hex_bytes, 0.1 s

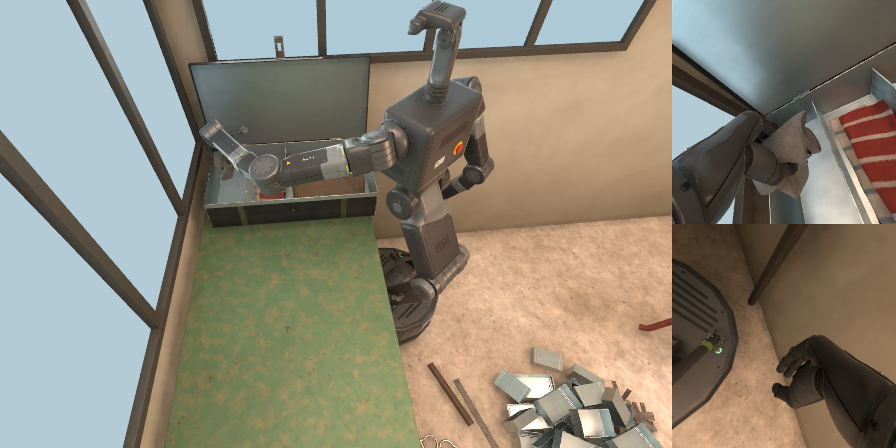R 452 1440 1229, 25 96 -14, -65 27 71, 16, tips 15 31 125, 21 62 126, 4 62 125, -13 62 122, -27 64 110. L -428 928 1113, 1 100 0, 29 0 -96, 16, tips 17 -27 125, 21 -59 127, 4 -57 125, -13 -51 122, -28 -52 109. Base. Camera 1933, 0 77 64, 100 0 0

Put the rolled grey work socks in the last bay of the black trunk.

800800800800800800D5F8008008008008008008008008008008008008008008007EB7D186E7FA7FE820FBF800800800800800800800800800800800800800800800800800800
